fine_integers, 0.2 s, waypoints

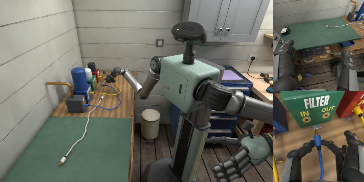R 331 -786 67, 44 -52 -73, -68 -73 11, 14, tips 0 -18 144, 23 77 145, 0 14 146, -23 77 145. L 322 442 399, 70 -51 -50, -64 -75 -14, 126, tips 0 76 145, 23 -74 147, 0 -74 147, -23 -74 147. Base. Camera 704 629 840, -40 -76 -51, -89 46 1
33077,-78569,6705,24689,-9105,9001,1412,0,-1772,14379,2303,7725,14537,0,1410,14597,-2303,7738,14498,32151,44155,39907,23407,-9753,14292,12610,0,7574,14486,2303,-7410,14652,0,-7410,14652,-2303,-7410,14652,0,0,0

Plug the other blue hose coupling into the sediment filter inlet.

34849,-78270,5901,25303,-8098,9287,11,0,1517,12466,2303,7635,14541,0,-3195,11151,-2303,7748,14490,32142,44137,39916,23406,-9756,14292,12610,0,7575,14485,2303,-7410,14652,0,-7410,14652,-2303,-7410,14652,3,3,1
